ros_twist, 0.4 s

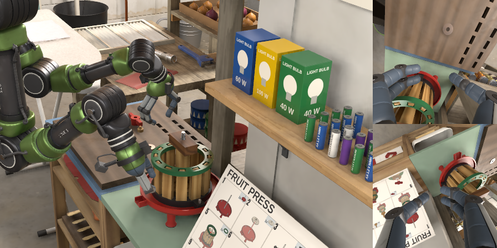R 330 -478 1032, 48 22 -85, 13 94 31, 22, tips 0 -20 145, 12 19 147, -12 19 146. L 527 -98 981, -1 0 -100, 96 27 -1, 51, tips 0 34 132, 12 -33 133, -12 -33 134. Base. Camera -115 -1528 1773, 41 79 -46, 90 -44 3

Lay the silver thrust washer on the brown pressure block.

right_twist: {linear: {x: 0.000, y: 0.000, z: 0.000}, angular: {x: 0.00, y: 0.00, z: 0.00}}
right_gripper: {position: 0.022}
right_thumb: {thumb_x: 0.000, thumb_y: 0.000, thumb_z: 0.000}
right_index: {index_x: 0.000, index_y: 0.000, index_z: 0.000}
right_middle: {middle_x: 0.000, middle_y: 0.000, middle_z: 0.000}
left_twist: {linear: {x: 0.017, y: 0.184, z: -0.133}, angular: {x: 0.00, y: -0.01, z: 0.13}}
left_gripper: {position: 0.046}
left_thumb: {thumb_x: 0.000, thumb_y: -0.003, thumb_z: -0.002}
left_index: {index_x: 0.000, index_y: 0.007, index_z: -0.004}
left_middle: {middle_x: 0.000, middle_y: 0.007, middle_z: -0.003}
cmd_vel: {linear: {x: 0.000, y: 0.000}, angular: {z: 0.000}}
